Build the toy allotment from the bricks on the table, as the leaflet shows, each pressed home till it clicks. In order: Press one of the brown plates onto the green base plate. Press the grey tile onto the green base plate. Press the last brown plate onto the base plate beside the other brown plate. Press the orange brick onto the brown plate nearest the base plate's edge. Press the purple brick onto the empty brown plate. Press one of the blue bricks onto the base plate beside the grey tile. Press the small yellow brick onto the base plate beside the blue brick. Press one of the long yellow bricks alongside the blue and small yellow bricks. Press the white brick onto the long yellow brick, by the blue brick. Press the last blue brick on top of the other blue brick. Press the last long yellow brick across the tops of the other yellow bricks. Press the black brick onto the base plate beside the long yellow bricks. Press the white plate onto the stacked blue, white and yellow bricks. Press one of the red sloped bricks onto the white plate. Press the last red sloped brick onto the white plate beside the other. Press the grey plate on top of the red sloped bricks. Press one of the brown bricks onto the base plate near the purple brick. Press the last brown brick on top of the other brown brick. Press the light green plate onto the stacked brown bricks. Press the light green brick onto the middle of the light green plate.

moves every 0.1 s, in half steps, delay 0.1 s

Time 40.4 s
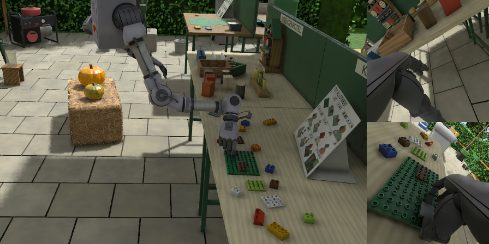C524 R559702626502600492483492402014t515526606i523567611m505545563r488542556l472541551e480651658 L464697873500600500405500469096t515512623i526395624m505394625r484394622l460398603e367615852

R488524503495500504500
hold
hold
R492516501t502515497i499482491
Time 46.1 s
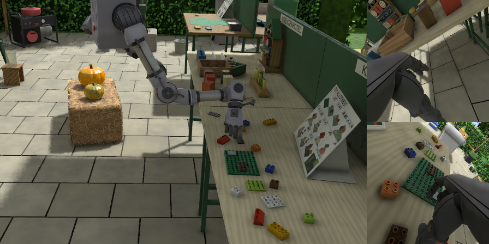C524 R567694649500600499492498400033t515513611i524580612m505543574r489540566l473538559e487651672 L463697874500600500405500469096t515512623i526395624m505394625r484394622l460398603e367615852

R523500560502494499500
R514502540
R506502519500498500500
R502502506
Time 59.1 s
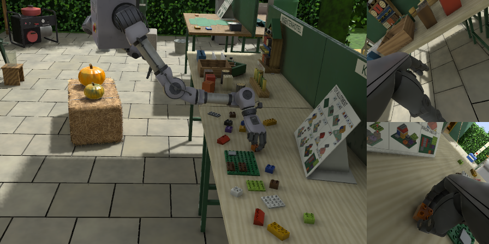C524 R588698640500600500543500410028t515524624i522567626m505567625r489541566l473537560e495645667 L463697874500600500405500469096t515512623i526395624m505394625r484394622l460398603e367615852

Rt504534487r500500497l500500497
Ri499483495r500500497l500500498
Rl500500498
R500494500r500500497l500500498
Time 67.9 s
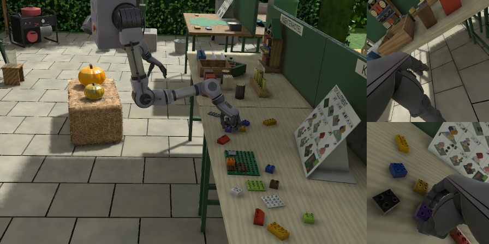C524 R563698687500600500595500470033t515522624i523570625m505571625r489540566l473538559e460661682 L463697874500600500405500469096t515512623i526395624m505394625r484394622l460398603e367615852

Rt500503500i500495500m500496500
Rt500498500i500499500m500496500
Rt500499500m500501500
Rt501513497i499494498m500496498r500500499l500500499
Rt502527493i499487496m500490496r500500497l500500497
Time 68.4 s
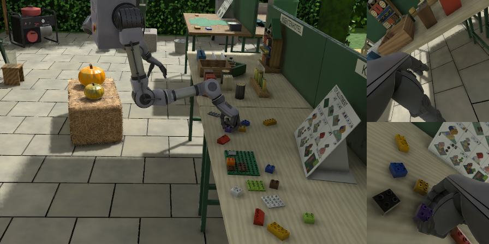C524 R563698687500600500595500470030t515522624i522567625m505567625r489540566l473538559e460661682 L463697874500600500405500469096t515512623i526395624m505394625r484394622l460398603e367615852

Rt504534488i499482494m500484494
Ri499482494m500484494r500500497
R500498500t504532488i498481494r500500497l500500498
R500488500l500500498
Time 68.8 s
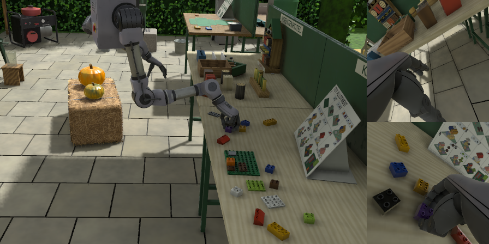C524 R563699687500600500595500470025t514526624i522566625m505566625r489540562l473538556e460661682 L463697874500600500405500469096t515512623i526395624m505394625r484394622l460398603e367615852

R501472497r500500497l500500498
R500452485m500484493r500501497l500501498
R502440467500498500500
R503448438500494500500
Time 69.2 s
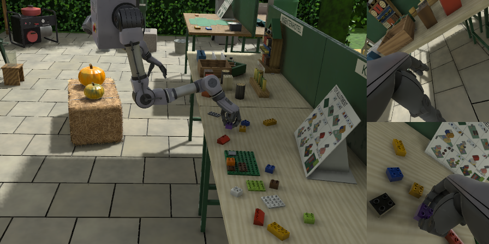C524 R563692685501600500595500470025t514526624i522566625m505566625r488541558l473538553e460661680 L463697874500600500405500469096t515512623i526395624m505394625r484394622l460398603e367615852

R504468414500492500500t505533487r500501498l500501498
R505486396500490500500
R505494392501490502500
R505498392500490500500
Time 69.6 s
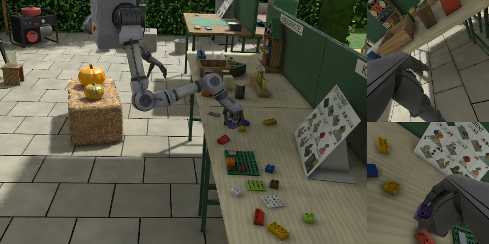C524 R564686670501600500597499475025t514526624i522566625m505566625r488542556l472539552e462657659 L463697874500600500405500469096t515512623i526395624m505394625r484394622l460398603e367615852

R504500390500488500500
R505500392500488500500
R506500389500490500500
R506498389500490500500
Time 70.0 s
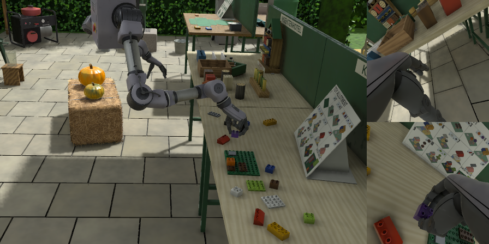C524 R565686644500600500599500484025t515526624i522566625m505566625r488542556l472539551e461643630 L463697874500600500405500469096t515512623i526395624m505394625r484394622l460398603e367615852

R504500390500490500500
R504500388502490499500
R504500390502490499500
R504500390499488498500
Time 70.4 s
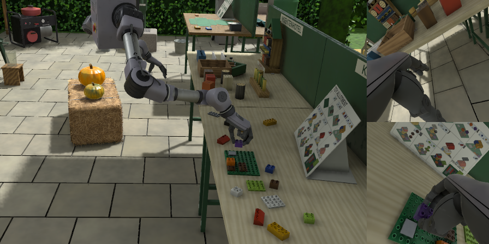C524 R566686624500600501599500490025t515526624i522566625m505566625r488542556l472539551e462622611 L463697874500600500405500469096t515512623i526395624m505394625r484394622l460398603e367615852

R506500394499490498500
R505504401500490500500
R504508416500492500500
R504520442
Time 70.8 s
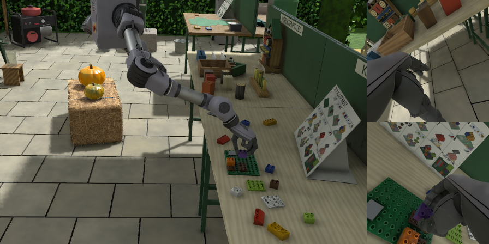C524 R567686600500600501600500499025t515526624i522566625m505566625r488542556l472539551e466609605 L463697874500600500405500469096t515512623i526395624m505394625r484394622l460398603e367615852

R502532462498496501500
R500530485
R498520496
hold
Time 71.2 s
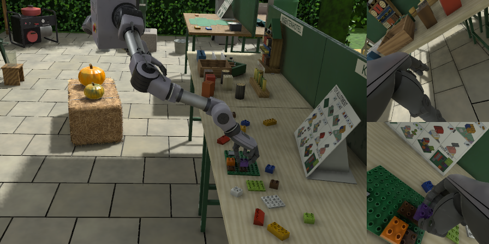C524 R567691593500600501600500501025t515526624i522566625m505566625r488542556l472539551e468615609 L463697874500600500405500469096t515512623i526395624m505394625r484394622l460398603e367615852

hold
hold
R502504499502502499500
R503506501502504499500
R503508501
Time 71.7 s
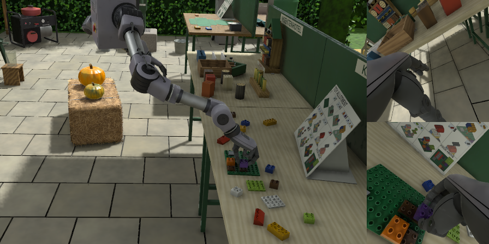C524 R567692593500600500600500501025t515526624i522566625m505566625r488542556l472539551e468616609 L463697874500600500405500469096t515512623i526395624m505394625r484394622l460398603e367615852

R503508501500502500500
R502508499
R500506500
R500504500
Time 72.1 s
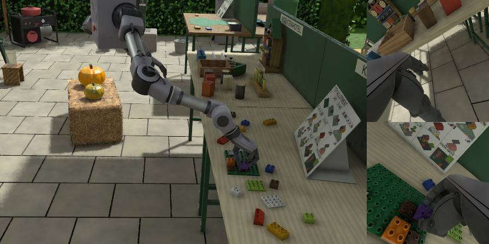C524 R568694593500600501600500499025t515526624i522566625m505566625r488542556l472539551e469618611 L463697874500600500405500469096t515512623i526395624m505394625r484394622l460398603e367615852

R498504501
hold
R500502500
R500502500
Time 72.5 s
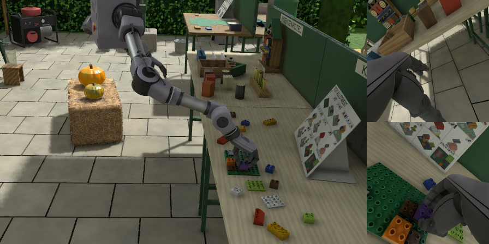C524 R568695594500600501600500499025t515526624i522566625m505566625r488542556l472539551e469619611 L463697874500600500405500469096t515512623i526395624m505394625r484394622l460398603e367615852

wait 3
R498504501
R498508501
R497512503
R495516504
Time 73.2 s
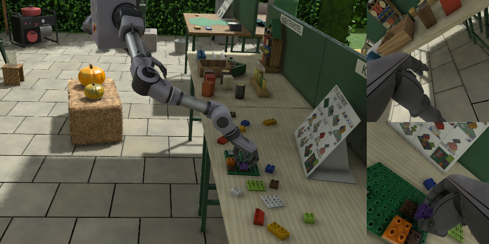C524 R568695593501600501600499499025t515526624i522566625m505566625r488542556l472539551e469619611 L463697874500600500405500469096t515512623i526395624m505394625r484394622l460398603e367615852

R493520505
hold
R493518505
hold
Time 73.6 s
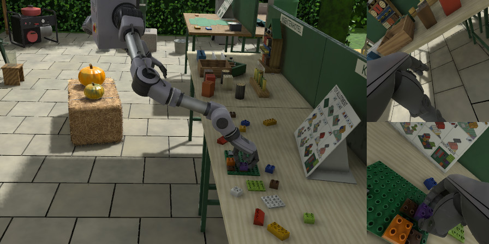C524 R568696594501600501600499499025t514525624i522566625m505566624r488542556l472539551e469620612 L463697873500600500405500469096t515512623i526395624m505394625r484394622l460398603e367615851

hold
R496510502t503526492i499487496m500489496r500501500l500501500
R498502501t501509498i500495499m500496499
R500500500t500499500i500501500m500501500r500499500l500499500
Rr500499500l500499500
hold
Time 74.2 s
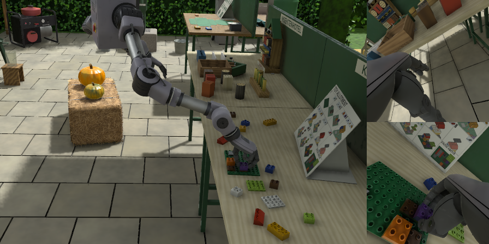C524 R568695594500600501600500499028t514524624i522567625m505567625r488542556l472540551e469620612 L463697874500600500405500469096t515512623i526395624m505394625r484394622l460398603e367615852

R500500500t500500499i500501500m500501500
Rt500498500i500503500m500503500
R500498500t500496500i500505500m500504500
R500488500i500503500
R502476504i500503500m500502500r500499504l500499503
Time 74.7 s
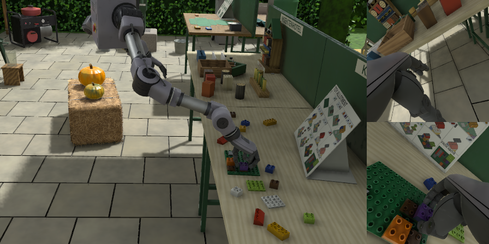C524 R568695594500600501600500499034t514521624i523570625m505570624r488542556l472539551e469620612 L463697874500600500405500469096t515512623i526395624m505394625r484394622l460398603e367615852

R505464522500506500500t501500500r500499505l500499505
R508460546500510500500m500501501r500499507l500499506
R510474578500516500500m500501501r500499506l500499505
R515490600502520499500
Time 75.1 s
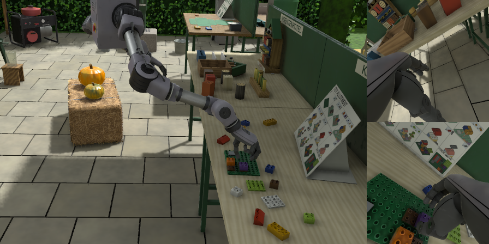C524 R569689598500600501600500495038t515519624i523573625m505572625r489540561l473538556e467615609 L463697874500600500405500469096t515512623i526395624m505394625r484394622l460398603e367615852

R517500614502524499500m500501500l500500502
R519500613500524500500r500500501
R519500615500524500500
R519500615500524500500
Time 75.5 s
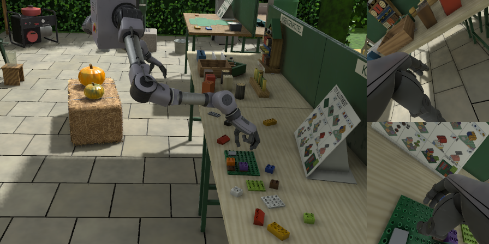C524 R572688619501600501598500480038t515520624i523573625m505573625r489540565l473538559e466628617 L463697874500600500405500469096t515512623i526395624m505394625r484394622l460398603e367615852

R519500613500524500500
R519500615498524501500
R519500615498524501500
R519502615500524500500
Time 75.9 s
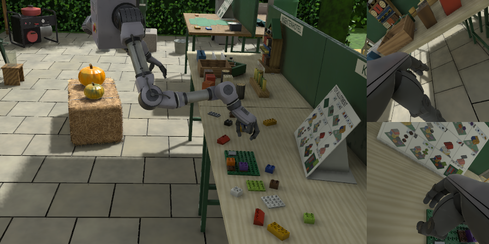C524 R576687646501600501592499461039t515520624i523573625m505573625r489540566l473538559e471647641 L463697874500600500405500469096t515512623i526395624m505394625r484394622l460398603e367615851

R518502612500524500500
R518500612498524501500
R519500613498524501500
R518500612500524500500
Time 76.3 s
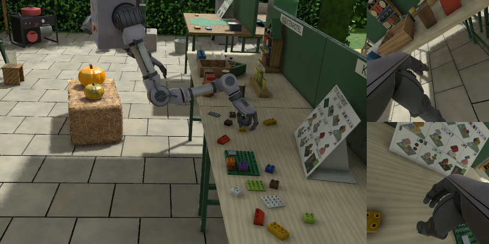C524 R580687667501600500585499447039t515520624i523573625m505573625r489540566l473538559e478655670 L463697874500600500405500469096t515512623i526395624m505394625r484394622l460398603e367615851

R518500612500524500500
R518500612500524500500
R518502607500522500500
R515504593500520500500
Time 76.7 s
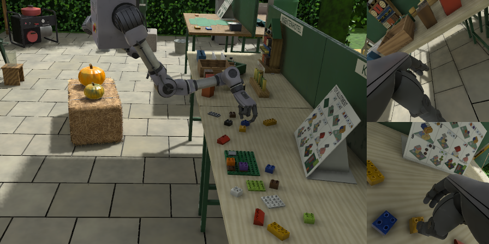C524 R584687694501600500573500431039t515520624i523573625m505574625r489540566l473538559e485652695 L463697874500600500405500469096t515512623i526395624m505394625r484394622l460398603e367615851

R509510570500514500500
R507516549501510502500
R503518523
R503512507500502500500
